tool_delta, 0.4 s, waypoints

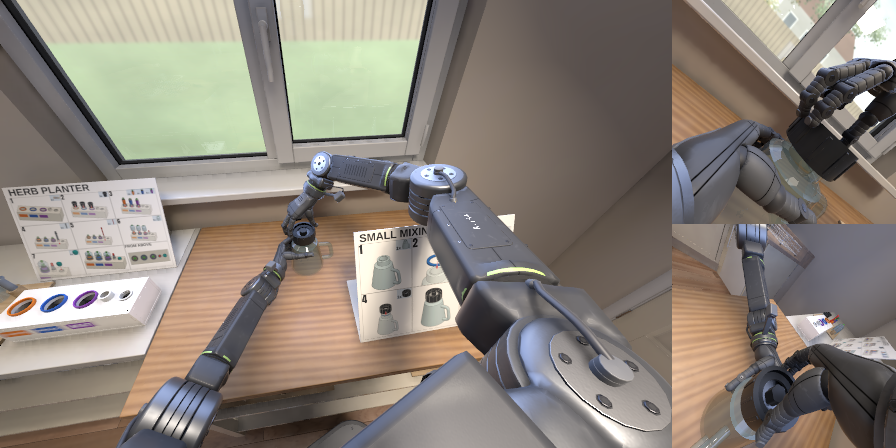R -100 470 486, 0 100 0, -87 0 -49, 72, tips 12 -4 103, 20 79 105, 5 82 105, -8 34 56, -18 33 50. L -102 540 488, 87 7 50, 50 0 -87, 81, tips 13 10 103, 18 -82 105, 4 -85 106, -10 -86 102, -23 -88 86. Base. Head -29 43. Camera 1433, 0 68 74, 100 0 0

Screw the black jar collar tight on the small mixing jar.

R499499503500500503494t500503503i500495501m500494500r500500498l500500499 L500500500500500500485t498465501i499523501m500514500r500509501l500501501 B500500500 E501500
